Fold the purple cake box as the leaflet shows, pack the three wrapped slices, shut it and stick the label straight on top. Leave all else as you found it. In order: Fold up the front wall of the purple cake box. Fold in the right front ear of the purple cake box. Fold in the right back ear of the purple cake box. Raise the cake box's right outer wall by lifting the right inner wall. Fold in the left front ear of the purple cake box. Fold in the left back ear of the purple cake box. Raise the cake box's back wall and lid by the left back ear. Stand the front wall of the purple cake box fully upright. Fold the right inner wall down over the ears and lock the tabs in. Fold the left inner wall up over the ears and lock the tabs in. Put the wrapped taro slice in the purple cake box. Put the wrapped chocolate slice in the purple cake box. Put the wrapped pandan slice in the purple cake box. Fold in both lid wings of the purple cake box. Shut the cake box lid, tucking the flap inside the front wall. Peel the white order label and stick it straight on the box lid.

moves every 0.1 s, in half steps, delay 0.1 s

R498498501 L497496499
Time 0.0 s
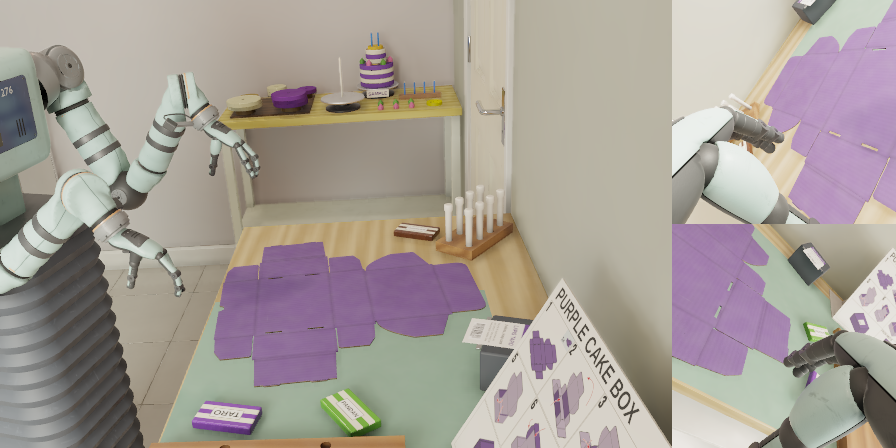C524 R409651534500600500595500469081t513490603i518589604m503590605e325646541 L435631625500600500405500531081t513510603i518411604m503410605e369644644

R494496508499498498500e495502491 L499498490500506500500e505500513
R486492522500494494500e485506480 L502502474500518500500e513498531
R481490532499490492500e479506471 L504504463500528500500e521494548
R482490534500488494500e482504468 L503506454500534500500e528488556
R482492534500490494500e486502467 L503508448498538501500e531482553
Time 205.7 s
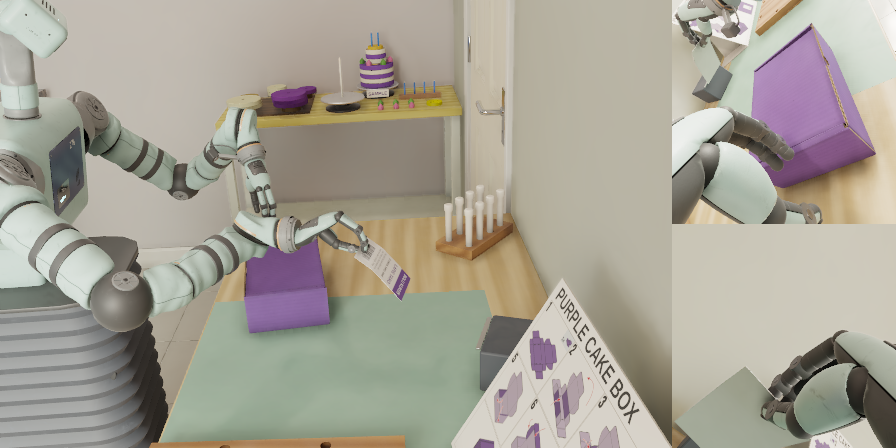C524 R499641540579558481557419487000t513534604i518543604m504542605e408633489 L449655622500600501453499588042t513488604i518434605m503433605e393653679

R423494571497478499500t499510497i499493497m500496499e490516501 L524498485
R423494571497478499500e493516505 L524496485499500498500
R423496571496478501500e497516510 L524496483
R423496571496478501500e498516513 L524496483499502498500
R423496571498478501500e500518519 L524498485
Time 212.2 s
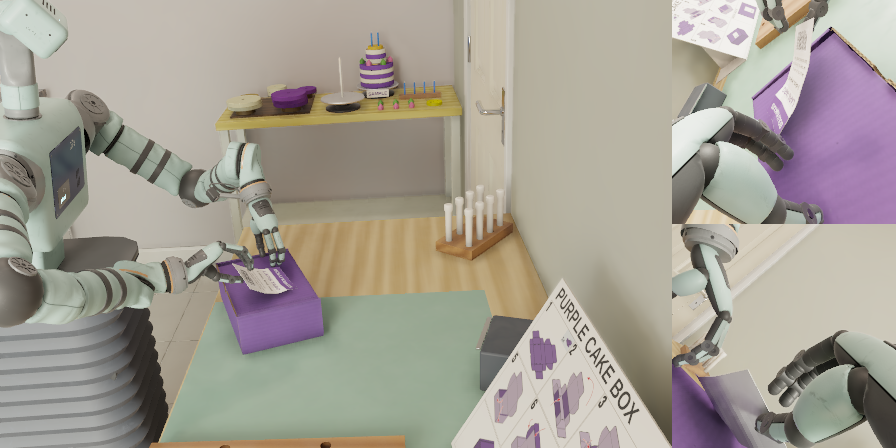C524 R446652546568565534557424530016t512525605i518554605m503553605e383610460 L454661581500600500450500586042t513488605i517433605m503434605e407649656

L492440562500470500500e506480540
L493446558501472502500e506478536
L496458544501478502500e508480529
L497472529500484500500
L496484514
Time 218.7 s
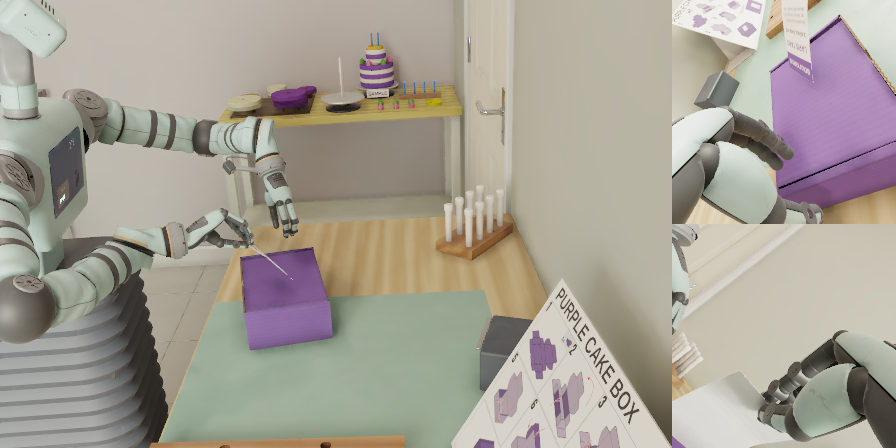C524 R450639552574563523558423524000t514531604i519539605m503540605e386621464 L461655599500600500450500587042t513488605i517433605m504433605e412627680

R520506550490532491500e550596595 L500498500
R516504545491530493500e539578594
R510502535494522494500
R506500523497514497500 L497496499
R501498510499506498500
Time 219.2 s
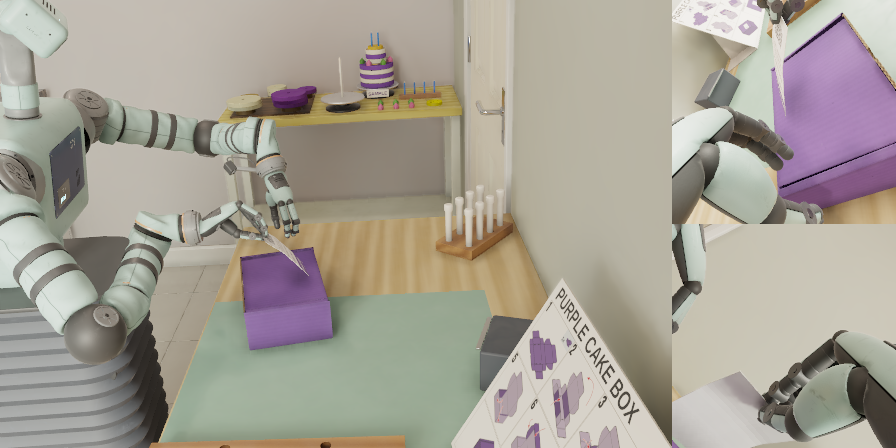C524 R456641564581558497558420514000t514531604i519539604m503540605e397645488 L461655599500600500450500586042t513488605i517433605m504433605e413627680

R501498502
hold
hold
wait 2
R496496499
hold
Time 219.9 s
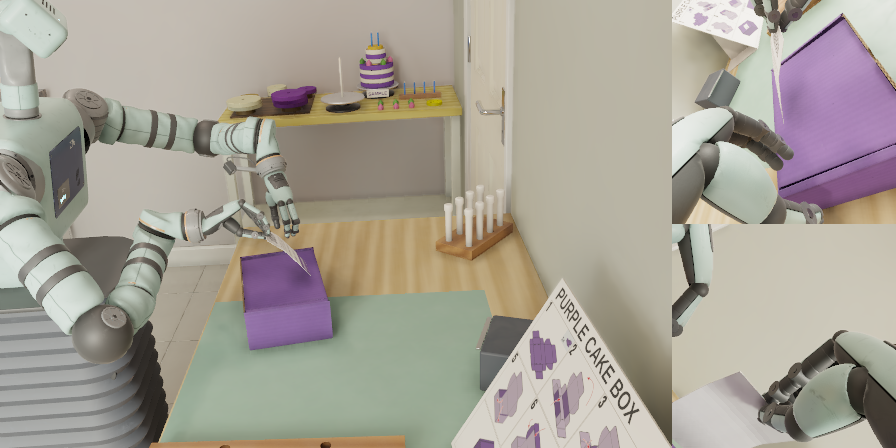C524 R456642565582558494558419513000t514531604i519539604m503540605e398647491 L461655599500600500450500586042t513488605i517433605m504433605e413627680

hold
hold
R503504501504508501500
R505512502508512499500
R498514501506508500500
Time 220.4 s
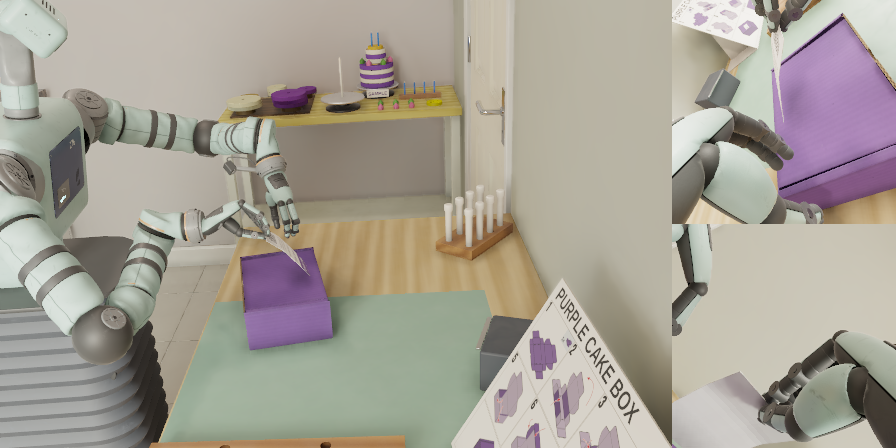C524 R456642565581558493558419510000t514531604i519539604m503540605e398648492 L461655599500600500450500586042t513488605i517433605m504433605e413626680

R491516499t503514495m501495497
R487518498
R482518498
R480522498e490506495
R478528497m499496498e487506494
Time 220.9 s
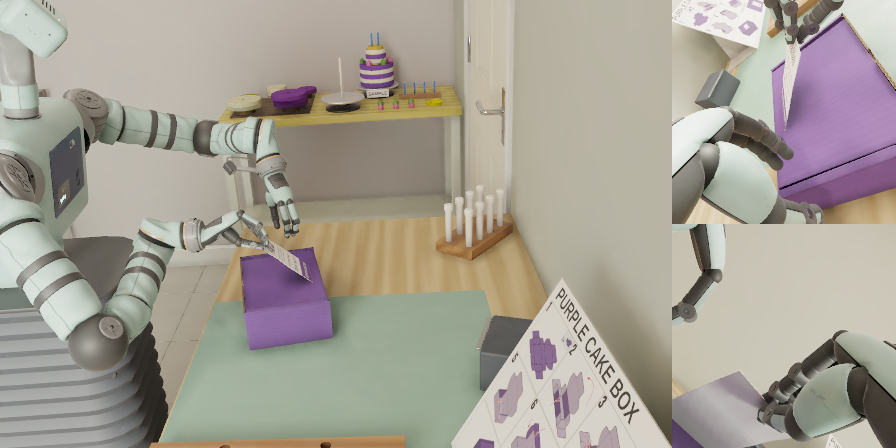C524 R454647565581558492559419506000t514531604i519539604m504540605e394652493 L461655599500600500450500586042t513488605i517433605m504433605e413627680

R478532497e483508495
R480534498e483510495
R484532497e486508496
R489528498m501495497e489506498
R494514500
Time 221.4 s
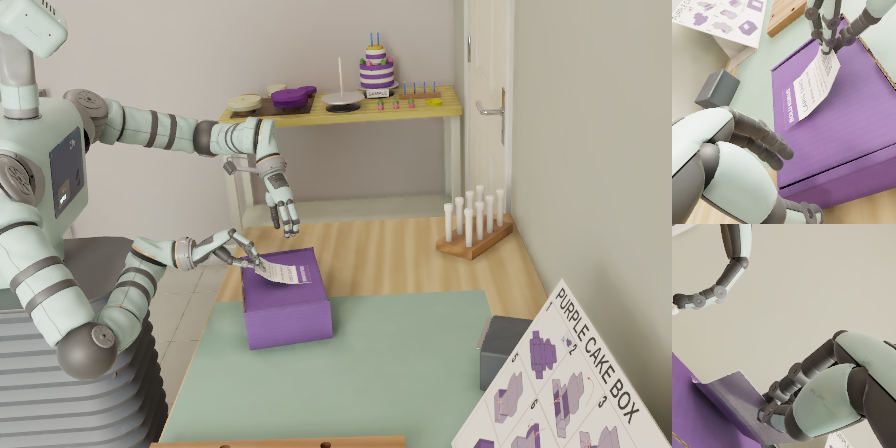C524 R449657564581558492559419506000t514531604i519539604m503540605e390655492 L461655599500600500450500586042t513488605i517433605m504433605e413627680

hold
hold
L504500469
L512500437499498498500
L517500414e525508421
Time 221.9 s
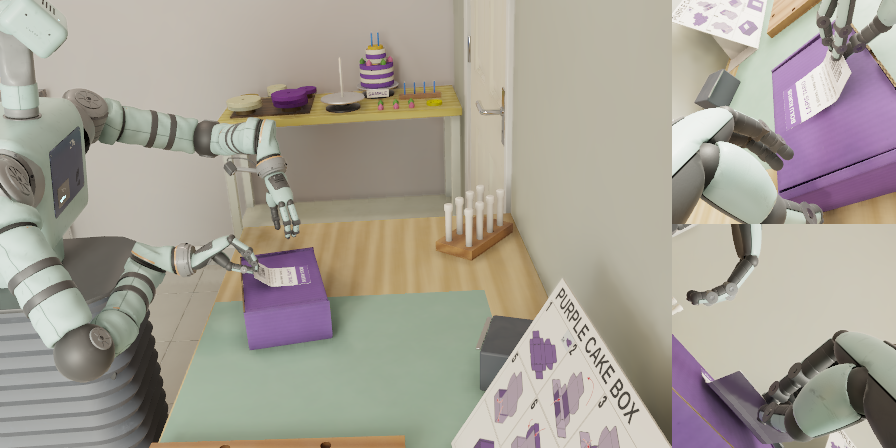C524 R449659564581558492559419506000t514531604i519539604m503540605e389655492 L462655596500600500450500586042t513488605i517433605m504433605e414627677

R497498499 L519504402
R497498499 L516512401
L511518409
L505524435
L500528464
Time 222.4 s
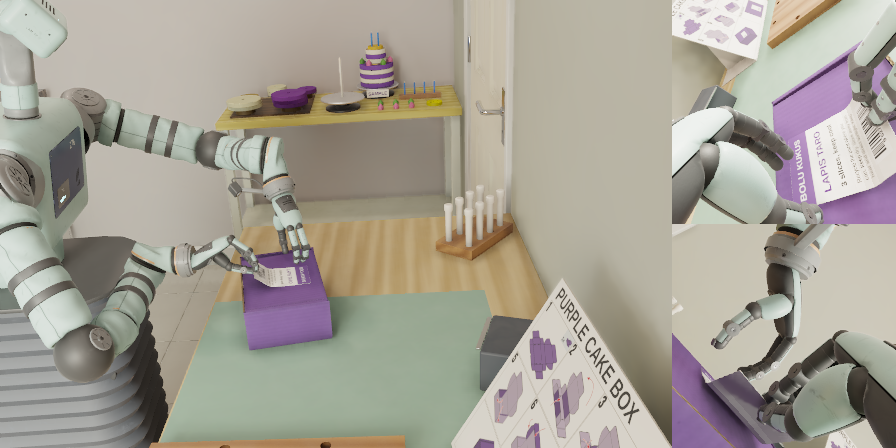C524 R449659564581558492559419506000t514531604i519539604m503540605e389655492 L467659571500600500449499586042t513488605i517433605m504433605e420627654

L497528486
L497526497
L496514501
Rt502511496i498494497m501497498 L497514503
R498496501501500497500t501504499i499498499m500499499
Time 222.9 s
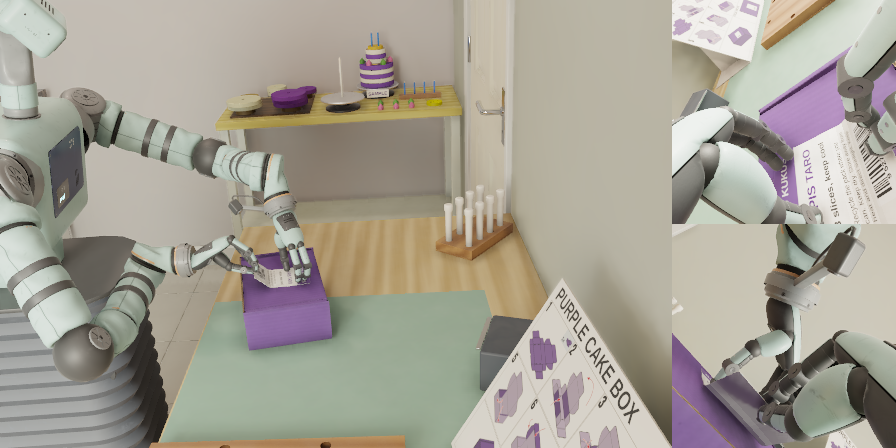C524 R449659564581558492559419506000t514531604i519538604m503540605e389655492 L467664566500600500449500586043t512489605i517433605m503433605e420629649

R496496499t500499500i500501500m500501500
R484496491500496500500t500499500i501502501m500502500 Lt501498500m500500501
R470496481500490500500t500499499i501503501m500503500
R462496477500488500500t498499499i501504501m500503500
R465496478500490500500t498496499i501508501m499508500 Lt498498499
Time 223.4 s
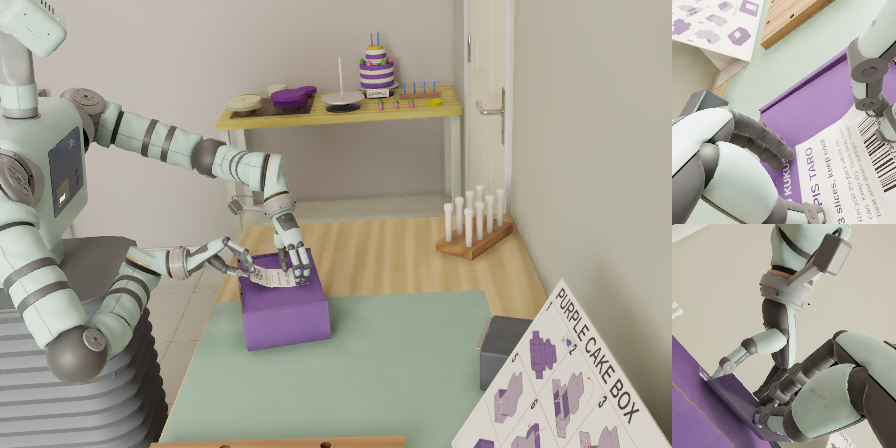C524 R446659562582557495557419507000t516527605i519539604m504541605e387654488 L467664566500600500449500586042t515489605i517433605m504435605e420629648

R477496489t497492500i500518501m500511501 Lt497498499
Rt495491500i500516502m500510501 Lt495498499m499497501
Rt498496500i499513500 Li500499501m499496502
Rt499501500i499503499 Lt497499500
Rt500505500
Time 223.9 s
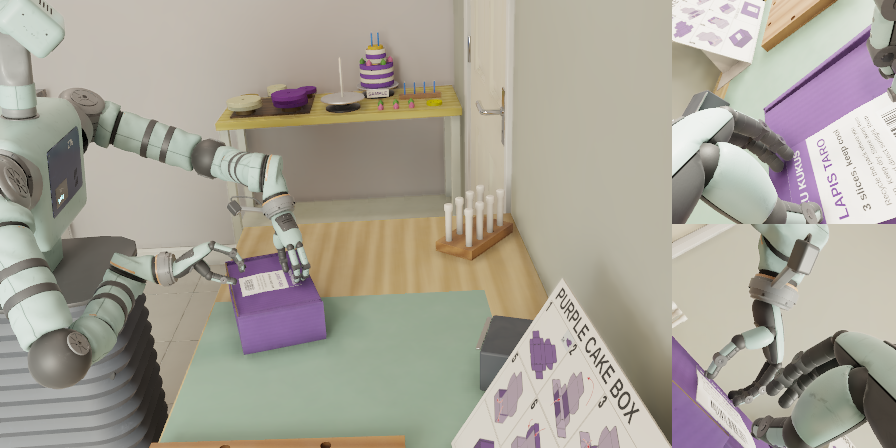C524 R441659559582557499557418510021t513520605i519554606m503553605e384651482 L467664565501600499449501586040t513487604i518434605m504435605e419630649

Rt500505500 Lt498500501
R502498499 Lm499495501
R504500501e509494497
Lt499501500
Li500499500m500495501
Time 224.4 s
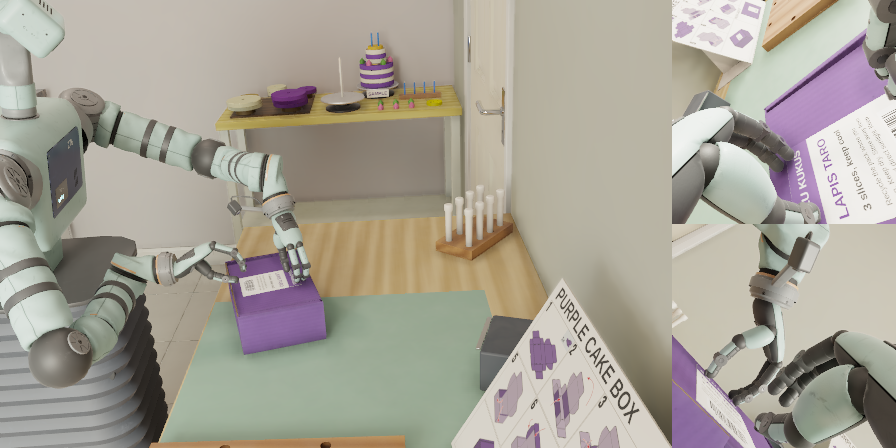C524 R441659559582557499557418510016t513525604i518554605m503553606e385651482 L467664566501600499449501586040t512486604i518434606m503434605e419630649

Lt499502500
hold
R497492486500496500500 L499504504501498502500
R494484460500490500500 L497486503t499503501
R497476437501482502500t500494500i500506500m500506500 L482478498502492499500i500499500
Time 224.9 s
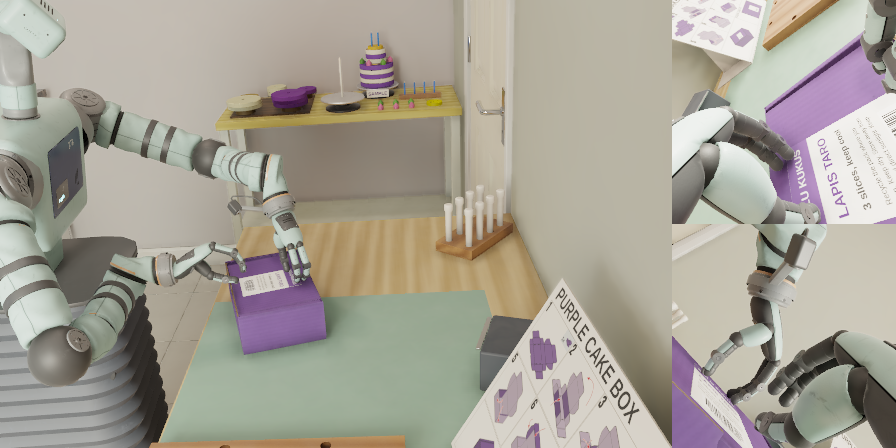C524 R441658557582557501557419511016t513525604i518554605m503553606e385649481 L467664566500600499448501586042t512487604i518433606m503432606e419630649

R499472430501474504500t500493500i500507500m500507500e481374409 L457482492502480499500t501501500i500501500m500501500
R502470434503470503500e476358419 L445492489500476500500t501499500m500503499
R507474442504468505500 L451502492500480500500i500501500
R514476449503466508500 L465512495500486500500
R517478452503466508500 L485522499m500501500
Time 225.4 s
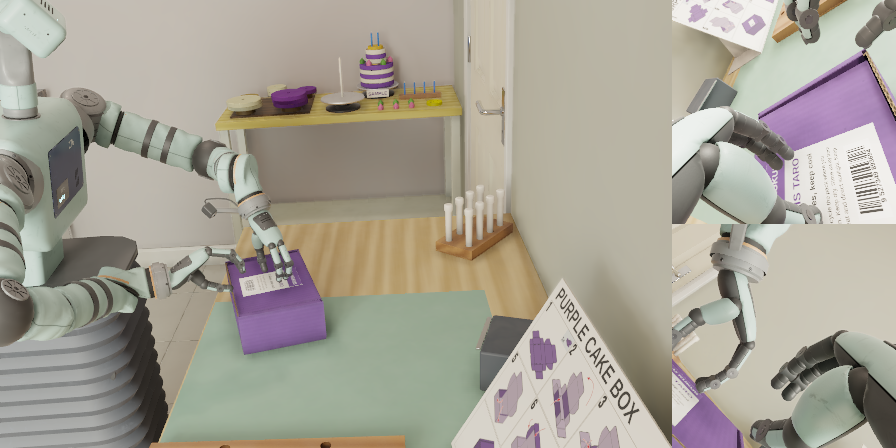C524 R443652539576560524555420524029t513518604i518560605m503560606e378617459 L457663563501600500435501576043t512488605i518434606m503432605e419631651

R515480452503468508500 L496520501
R513480453503470508500 L499510503501500502500
R511482460502476506500
R510488473501482504500
R505494485501488504500 L492500503501498502500t501500500
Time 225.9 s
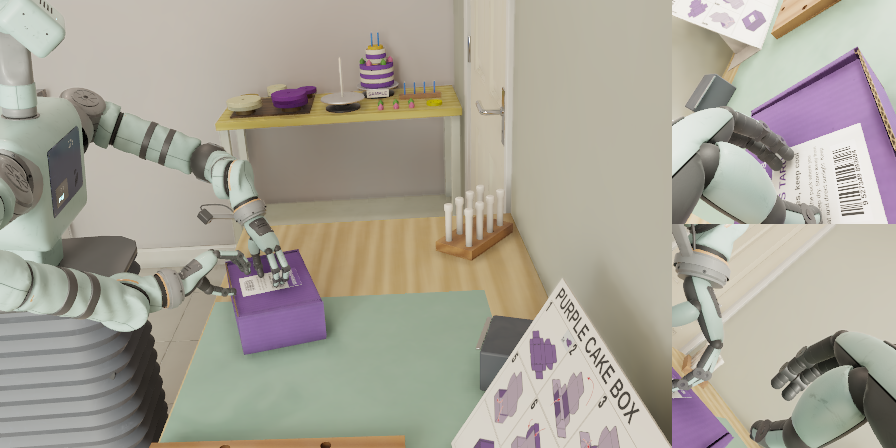C524 R447647528563564544552423538030t513518604i518560605m503560606e369595455 L456665563501600499434501575042t512488605i518434605m503433605e418633650

R501496496501496502500 L481484500500496500500t501499499i500499500
L467478497499494498500m501501501
L455488492497490499500
L459506493498492501500t500501500
L480520496500496500500
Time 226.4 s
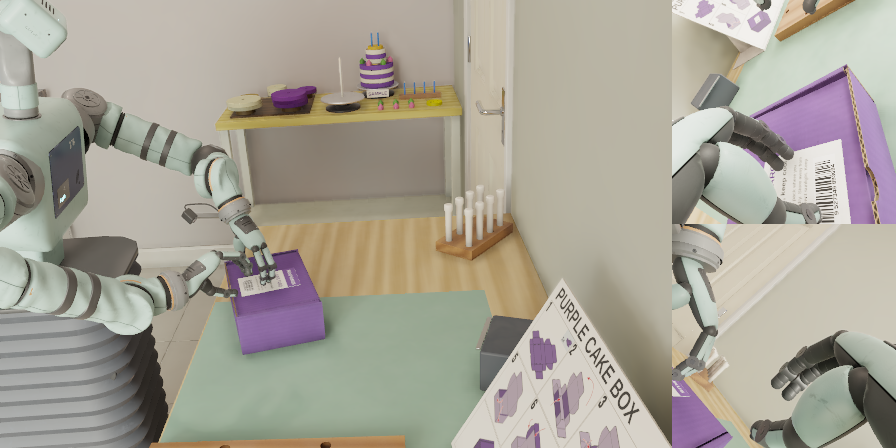C524 R447647526561564547551424539030t513518604i518560605m503560606e368593455 L448663561502600498429502571041t513487604i518433605m504434606e417634650

L494520500
Lm499499500
L499508503
hold
L501496508
L501474516t501500501i500501500
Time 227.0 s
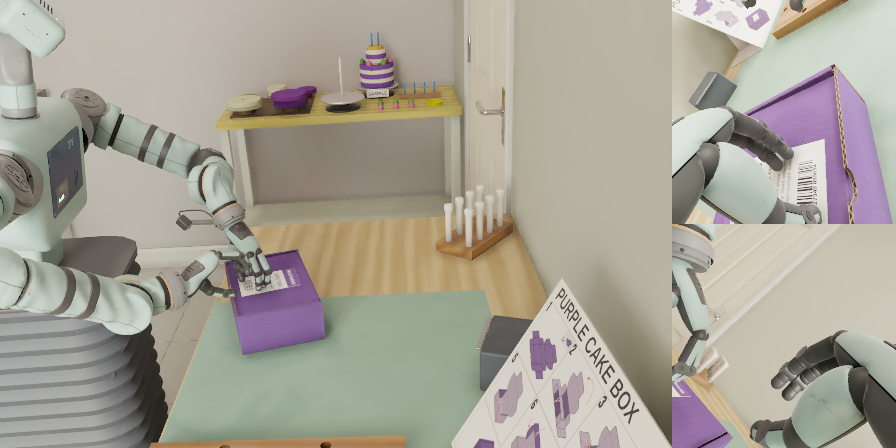C524 R447647526561564547551423539030t513518604i518560605m503560606e368593455 L447665561502600498428503570042t512488604i518433605m503433605e416636650

L506450536
L510438564501500502500
L511438581
L512440583
L510448573503500501500
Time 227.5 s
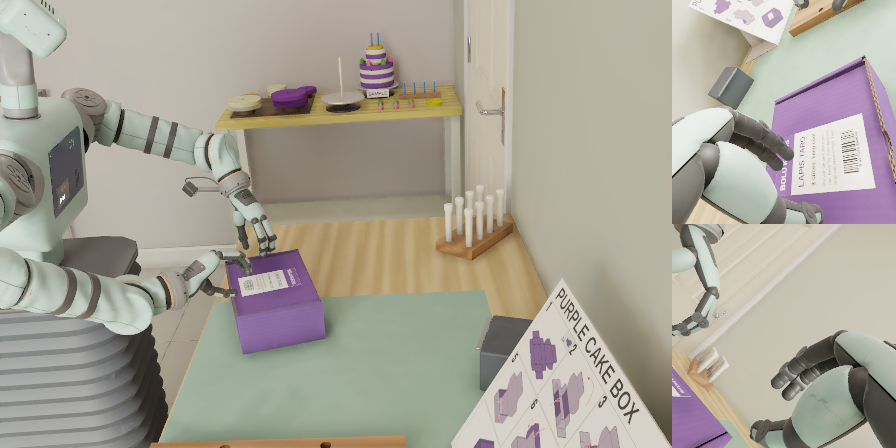C524 R447647526561564547551423539030t513518604i518560605m503560606e368593455 L449652575501600498428502570042t513488605i517434605m503433606e418629661

L508462552
L504478530
L502490512
hold
hold
